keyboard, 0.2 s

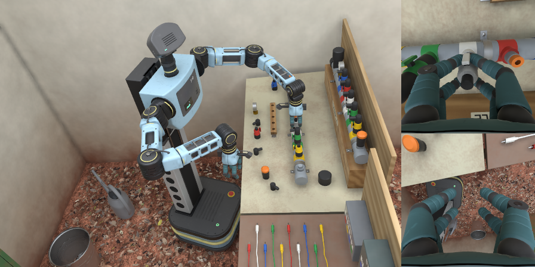R -94 1164 1004, 0 100 0, -30 0 -95, 35, tips 18 -25 131, 19 26 131, -19 25 131, -19 -25 131. L 230 1257 1340, 0 100 0, 19 0 98, 5, tips 20 9 130, 19 -12 130, -19 -10 130, -19 9 129. Base. Camera 1380, -14 67 73, 98 20 0

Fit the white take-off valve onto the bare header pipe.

L> f6 x5
